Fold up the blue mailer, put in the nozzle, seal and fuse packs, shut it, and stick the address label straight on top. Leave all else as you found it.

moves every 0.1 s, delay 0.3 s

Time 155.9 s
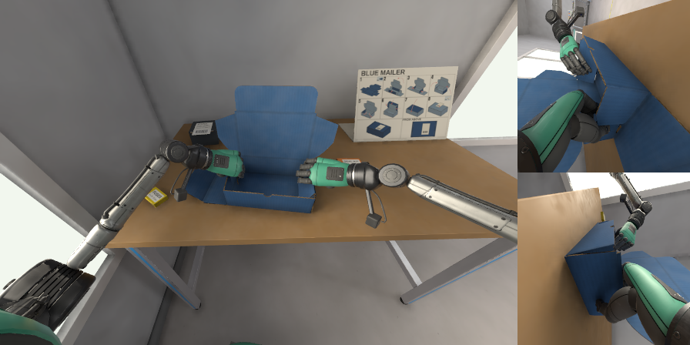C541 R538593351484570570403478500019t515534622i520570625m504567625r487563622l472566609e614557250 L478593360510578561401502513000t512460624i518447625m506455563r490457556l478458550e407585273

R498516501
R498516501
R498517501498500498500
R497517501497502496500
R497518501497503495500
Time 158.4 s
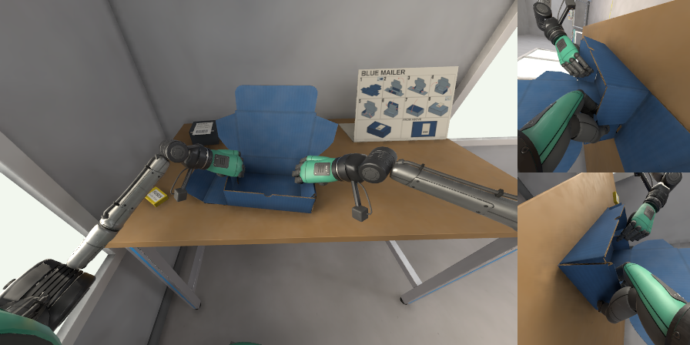C541 R538594351509580559402498519016t511534622i520566624m504564624r488561621l472565609e612551257 L478593360510578561401502513000t511459624i516446626m506455563r490457556l478458550e407585273

hold
hold
R501502500499501500500t505532484i500479493m500489497r500497499
hold
hold
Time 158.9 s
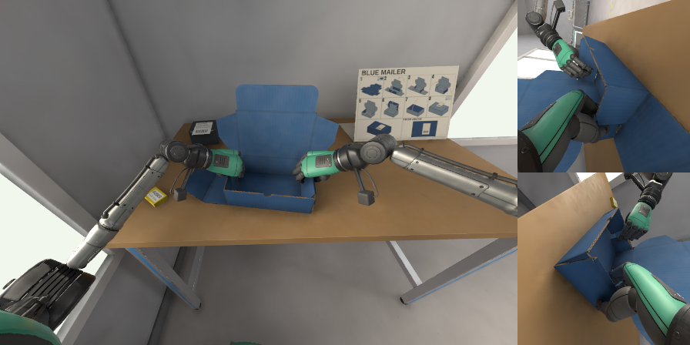C541 R538593351507588547401498517016t513535623i520566625m505565624r488561621l472564609e610550260 L478593360510579561401502513000t511459624i516446626m506455563r490457556l478458550e407585272

hold
R501501500
R501500500
hold
R501499501t504530486i499482493m500491496r500498500
Rt502522491i499486495m500493497r500499500
R500498500
R500498500
R500498500
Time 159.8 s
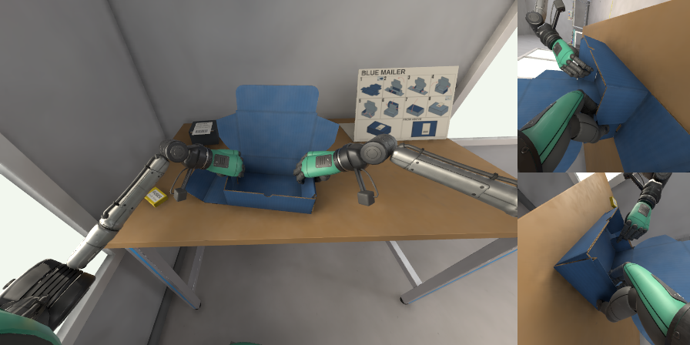C541 R539593351507588547402498518015t513534623i521566625m504564625r488561621l472564609e610550260 L478593360510579561401502513000t511459624i516446626m506455563r490457556l478458550e407585272

hold
hold
hold
hold
hold
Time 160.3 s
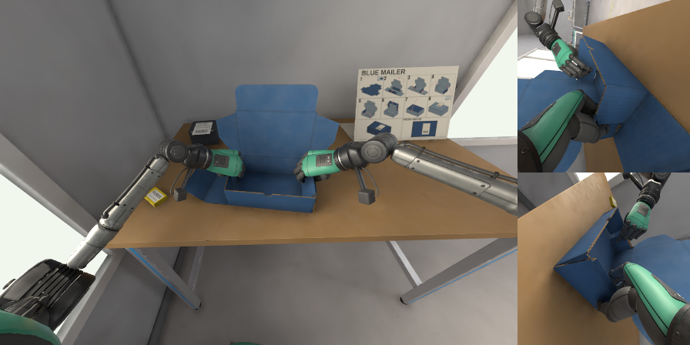C541 R539593351507588547402498518016t512534623i520566625m504564624r488562621l472564609e610549260 L478593360510579561401502513000t511459624i516446626m506455563r490457556l478458550e407585272

R499499499
R499498498 Lt501485494i503516493
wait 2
Rt501523491r500499500
Rt501522492i500487496
R500501500504498503500t500520492i500488496m500494498
R500502500508495507500t500518493i500489496
R500503500510493509500m501495498
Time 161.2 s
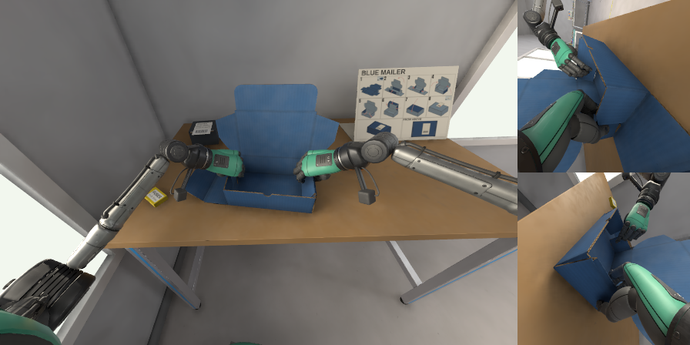C541 R538592350507588547402498518016t512534623i520566625m504564624r488562621l472564609e610549260 L478593360510579561401502513000t511460624i516447625m506455563r490457556l478458550e407585272

R499504500511493509500t500517494i500490497r500499500
R500504500511494507500t500516495
R500504499510495506500t500518494i500488497m500494498r500498500
R500504499510495505500t501520492i500486495m500493497
R500505499509495505500t501522491i500485495m500492497r500497499
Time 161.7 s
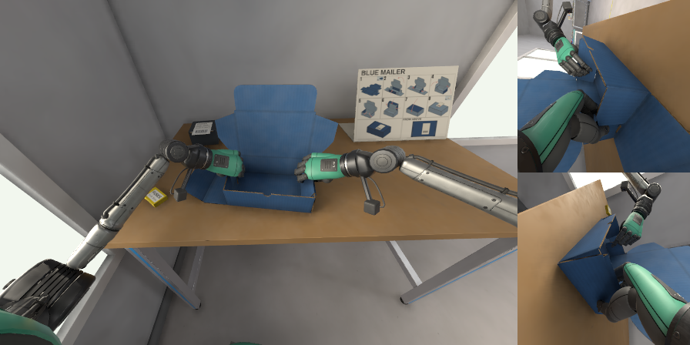C541 R538593351494581558401486509016t512534623i521566625m505564625r488562621l472564609e612554255 L478593360510579561401502513000t511460624i516447625m506455563r490457556l478458550e407585272

R500504499506497503500r500496499
Rt501520492
Rr501495499
hold
R499503500
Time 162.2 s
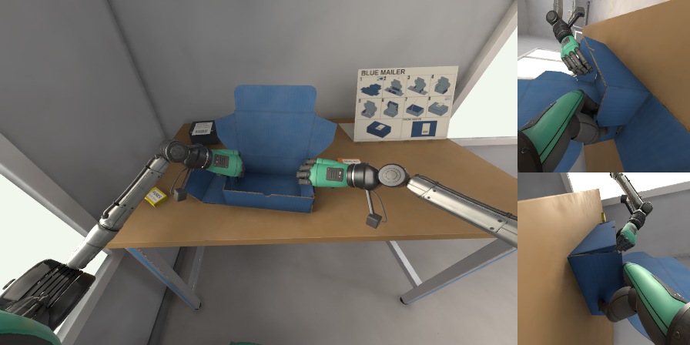C541 R538594351483570569403478499014t511536622i521566625m505564625r487562622l472564609e614560249 L478593360510579561401502513000t511460624i516447625m506455563r490457556l478458550e407585272

R499505500t501519493r500497499
R498508500
R498511500
R499513500
R499515500
R499516500t507520492i499487496m500494497
R498517500499500497500
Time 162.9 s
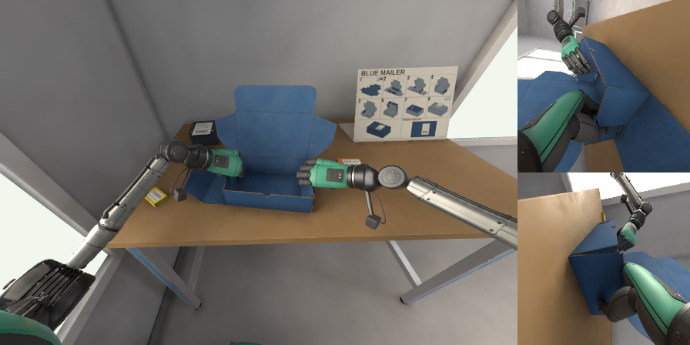C541 R538594351483569570403477499014t511536622i521566625m505564625r487562622l472564609e614560250 L478593360510578561401502513000t511460624i516447625m506455563r490457556l478458550e407585273

R498518500499501495500
R497518500499503494500
R497518500498504494500
R497518500498504494500
R496518500498504493500
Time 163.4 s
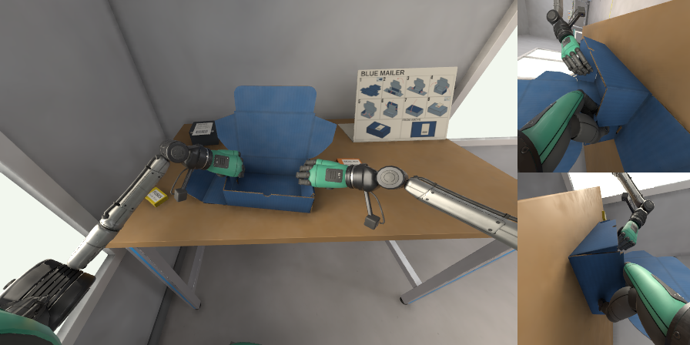C540 R538595352486570570402479501013t511537621i520565625m504564625r487563622l472564609e614560251 L478594360510578561401502513000t511460624i516447625m506455563r490457556l478458550e407585273

R496518500498505493500
R497518500498505493500
R498518500498505493500
R498518501497505493500
R498518501496505493500
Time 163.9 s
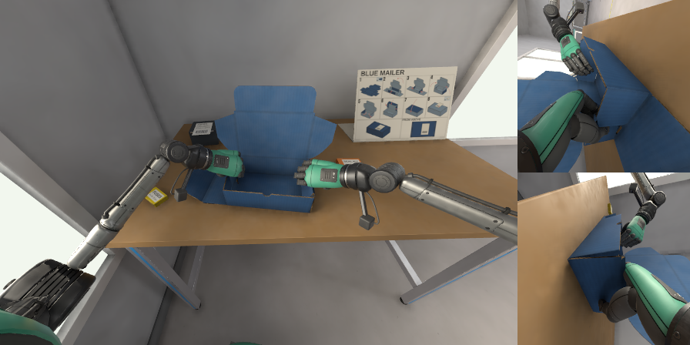C540 R538595352497572570401487509012t510536621i520564624m504563624r487562622l472564609e614556252 L478593360510578561401502513000t511460624i516447625m506455563r490457556l478458550e407585273

R498517501496505494500 Lt500484494i503515494
hold
R499517501497502497500
hold
hold
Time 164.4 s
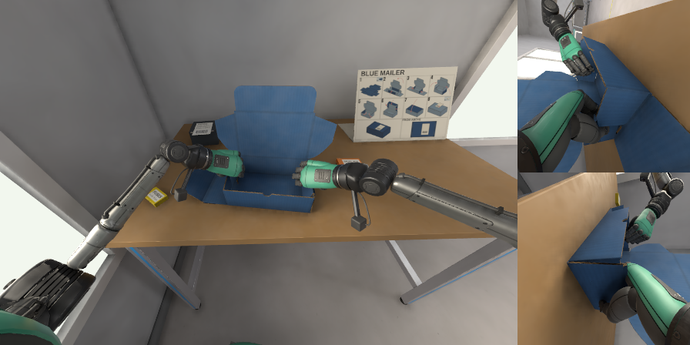C540 R538596351509572569402496517012t508535622i520563624m504562623r487561622l472564609e612557254 L478593360510578561401502513000t511460624i517447625m506455563r490457556l478458550e407585273

R501512501492500500500
R501508502487499501500t510529487i501486495m500494498
R501504502485499501500t511531485i501484494m500493498r500498499
R501501502486500501500t510532485i500483494m500492498r501494498l500498500
R501498502486500502500
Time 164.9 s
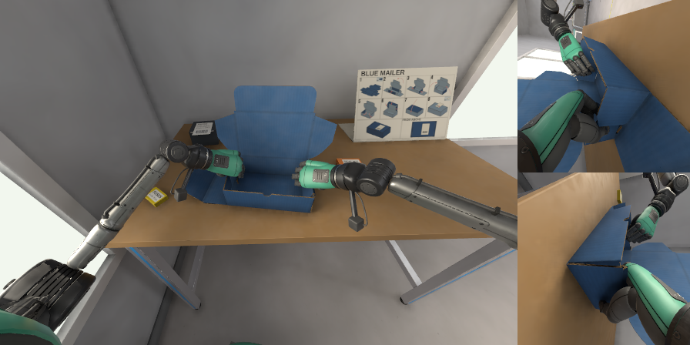C540 R538596351511573567402498519012t508535622i520563624m504562623r487561622l472564609e612556255 L478593360510578561401502513000t511460624i518446626m506455563r490457556l478458550e407585273

R501495501487500502500
R500496501491500501500
R500497501
hold
hold
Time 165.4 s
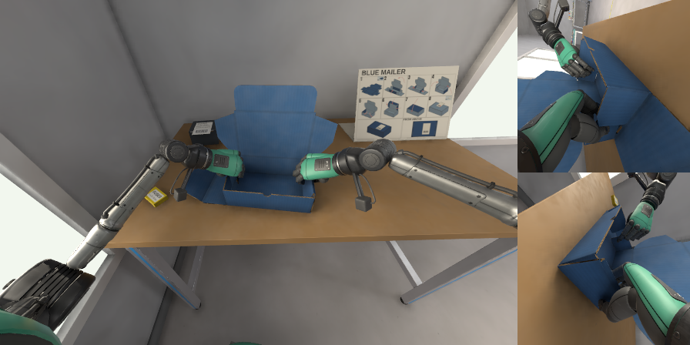C541 R538594351507587549402498518011t510536622i520563624m504562624r488560621l472562609e609553259 L478593360510578561401502513000t511460624i518446626m506455563r490457556l478458550e407585272

Ri500483493m500491496r500496499 Lt501484494i501515494
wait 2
R500499500
R500498500
R499498501t507532484
R499498501
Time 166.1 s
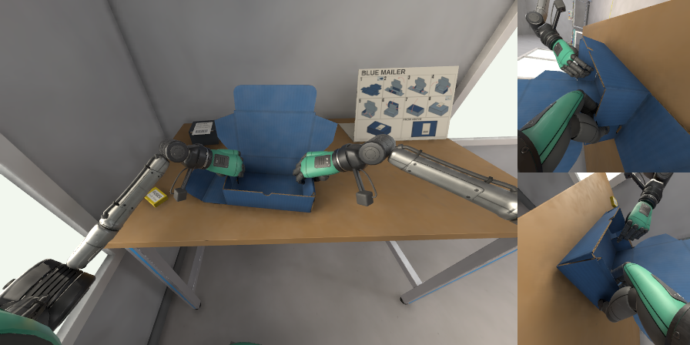C541 R538594351507588547402499518011t511536622i521562624m504562624r488560621l472562609e609553260 L478593360510579561401502513000t511459624i517446626m506455563r490457556l478458550e407585272

R499498500
R498497500
hold
R498498501
hold
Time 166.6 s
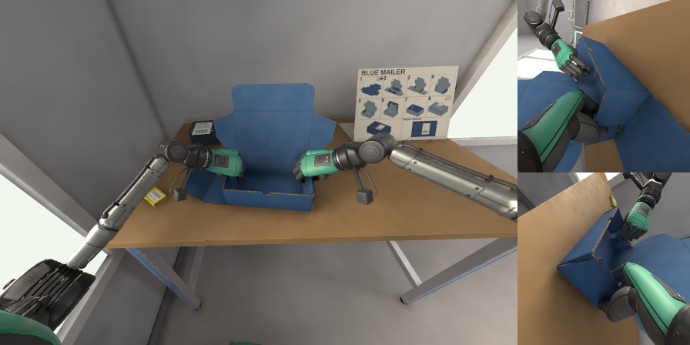C541 R538593351507588547402499518011t510536622i521562624m504562624r488561621l472562609e609552260 L478593360510579561401502513000t511460624i517446626m506455563r490457556l478458550e407585272

R499499500
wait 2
R500501500504498504500t506530486i499484494
R500503499508495508500t505528488i499486495m501492497r500496499
R501505498510493509500t505526489i499487495m501493497
R501504498511494509500t505524490
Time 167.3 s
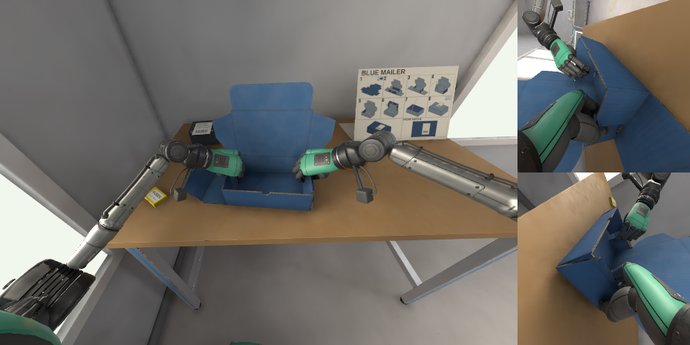C541 R537592351507588547402499518010t510536622i521562624m504562624r488561621l472562609e608552261 L478593360510578561401502513000t511460624i517446626m506455563r490457556l478458550e407585272

R501504499511495507500t504520492i500489496m500493497
R501504499510495506500i500488496
R501504499510495505500t503513496i500492497m500494498r500496499l501499500
R501504499509495505500t503515495i499490497m500494497
R500502500506497503500t502513496i499491497
